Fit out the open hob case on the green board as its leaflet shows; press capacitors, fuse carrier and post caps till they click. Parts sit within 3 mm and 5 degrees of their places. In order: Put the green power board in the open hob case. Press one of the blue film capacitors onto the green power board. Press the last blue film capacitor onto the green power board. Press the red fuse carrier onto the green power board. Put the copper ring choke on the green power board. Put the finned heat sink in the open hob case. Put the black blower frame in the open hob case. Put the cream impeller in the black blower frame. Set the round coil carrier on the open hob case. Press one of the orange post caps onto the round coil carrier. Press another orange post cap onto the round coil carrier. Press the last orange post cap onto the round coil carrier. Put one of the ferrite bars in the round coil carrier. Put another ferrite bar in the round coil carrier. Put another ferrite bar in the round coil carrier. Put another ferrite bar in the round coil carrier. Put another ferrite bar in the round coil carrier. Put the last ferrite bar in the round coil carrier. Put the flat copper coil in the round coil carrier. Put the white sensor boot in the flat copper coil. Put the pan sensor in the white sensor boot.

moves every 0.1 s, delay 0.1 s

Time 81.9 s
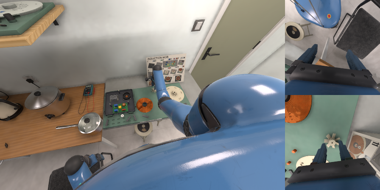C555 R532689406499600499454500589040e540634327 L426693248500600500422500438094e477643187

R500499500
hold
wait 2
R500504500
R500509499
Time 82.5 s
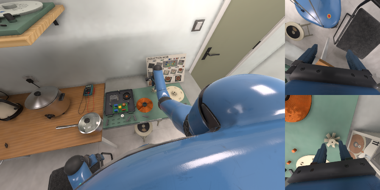C555 R533689406500600500454500589040e540634327 L426693248500600500422500438094e477643188

R500514499
R500518499
R500515500
R500510500
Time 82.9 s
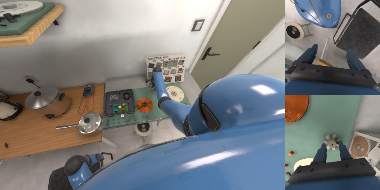C555 R533695406500600499454500589040e540634327 L426693248500600500422500438094e477643188

R500504500
R500501500
hold
R500500500501500500460
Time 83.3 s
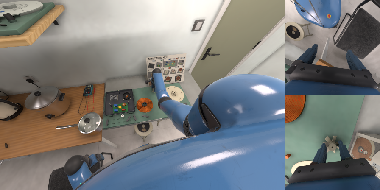C555 R533698406500600500454500589040e540634327 L426693248500600500422500438094e477643188

hold
hold
R500499500
hold
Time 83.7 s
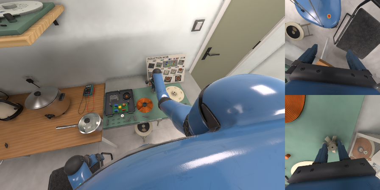C555 R533698406500600500454499589027e540634326 L426693248500600500422500438094e477643188

hold
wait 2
R500494500
R498488499
R488484496500497500500
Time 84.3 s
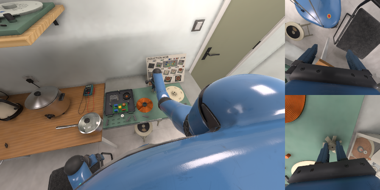C555 R533697406500600500454499589025e540634326 L426693248500600500422500438094e477643187

R475483492499494500500
R462486489499491500500
R453491487500489500500
R450494486500488500500
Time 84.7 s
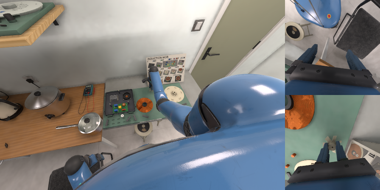C555 R522690403500600500446500584025e536635324 L426693248500600500422500438094e477643188

R450494485500487500500
R450494485500487500500
R450495486500488501500
R450495486500488501500
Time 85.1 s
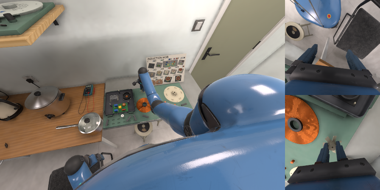C555 R500687397500600500431500573025e527636321 L426693248500600500422500438094e477643187

R450495486500488500500
R450495485500488500500
R451496486500488501500
R457501487500490501500
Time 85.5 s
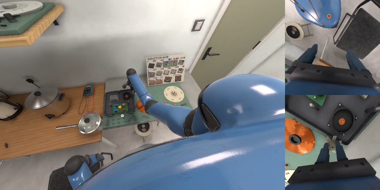C555 R478685390500600500419500559025e517633320 L426693248500600500422500438094e477643187

R465506490500492500500
R479509494500495500500
R492510498
R499507499500499501500
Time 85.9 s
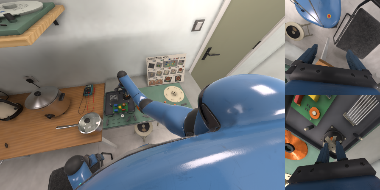C555 R463688386500600500412500548025e509629321 L426693248500600500422500438094e477643188

hold
hold
R500499500
hold
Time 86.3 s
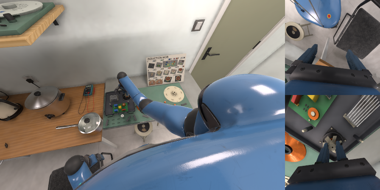C555 R463689386499600500412499547025e509630320 L426693248500600500422500438094e477643187

hold
R500503500
R500506500
R500506500
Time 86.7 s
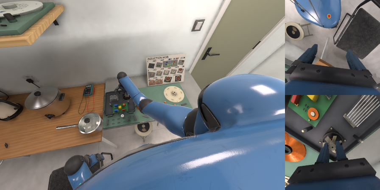C555 R463690386500600500412499548025e509630320 L426693248500600500422500438094e477643188

R500506500
R500505500
R500504500
hold
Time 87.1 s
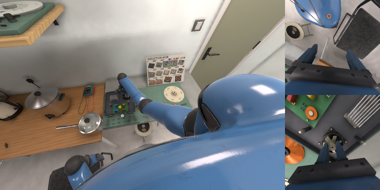C555 R463693386500600500412499548025e509629320 L426693248500600500422500438094e477643188

hold
hold
R500502499
R500504499
